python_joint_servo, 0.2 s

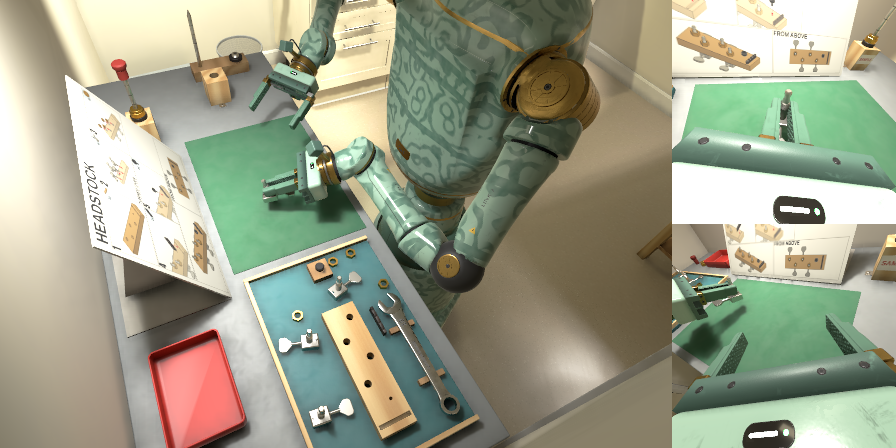R joints -7 72 -26 141 1 -31 -111, 394 -209 85, 77 50 -40, 54 -84 0, 110. L joints 47 24 -81 117 3 -85 -83, 479 -6 65, 88 -31 -35, -34 -94 -3, 11. Torso joints 346. Base. Camera 642 603 751, -29 -54 -79, -90 42 5
right.servo_j([-0.122, 1.264, -0.456, 2.460, 0.023, -0.543, -1.935])
right.gripper.move(0.110)
left.servo_j([0.817, 0.427, -1.422, 2.048, 0.052, -1.479, -1.446])
left.gripper.move(0.011)
torso.move(0.346)
base.move(0.000, 0.000, 0.000)

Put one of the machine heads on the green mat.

left.servo_j([0.780, 0.431, -1.470, 1.985, -0.148, -1.390, -1.355])
left.gripper.move(0.000)
